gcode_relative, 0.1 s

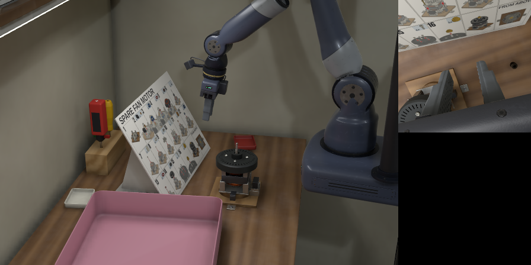R 487 0 193, 13 2 -99, 13 -99 -1, 34. Base. Camera -75 1651 912, 31 -86 -41, -94 -34 0

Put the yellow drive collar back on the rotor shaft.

G91 G1 X-15.2 Y-8.3 Z-16.9 A0.2 B1.6 C0.0 S33.8
